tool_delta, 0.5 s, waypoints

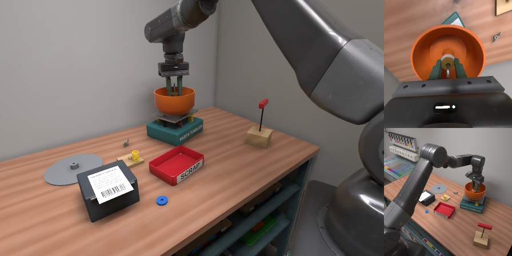R -70 220 811, 0 100 0, -91 1 -41, 31. Base. Camera 402, 0 42 91, 100 0 0

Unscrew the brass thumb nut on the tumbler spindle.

R500500500499500534515
